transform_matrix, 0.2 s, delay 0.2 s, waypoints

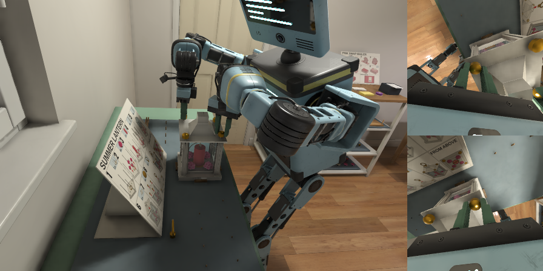R 451 -74 1085, -1 0 -100, -34 -94 0, 25. L 346 78 1086, 0 0 -100, 71 -70 0, 25. Base. Camera 668 771 1514, -30 -81 -51, -95 30 8
right matrix: 0.939 -0.344 -0.007 0.451 -0.344 -0.939 0.000 -0.074 -0.007 0.002 -1.000 1.085; gripper: 0.025
left matrix: 0.703 0.711 -0.005 0.346 0.711 -0.703 -0.002 0.078 -0.005 -0.002 -1.000 1.086; gripper: 0.025
base: 0.000 0.000 0.000

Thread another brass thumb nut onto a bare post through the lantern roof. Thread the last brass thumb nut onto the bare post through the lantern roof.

right matrix: 0.938 -0.348 0.006 0.451 -0.348 -0.938 0.004 -0.074 0.004 -0.006 -1.000 1.079; gripper: 0.013
left matrix: 0.703 0.711 -0.004 0.346 0.711 -0.703 -0.002 0.078 -0.004 -0.001 -1.000 1.080; gripper: 0.013
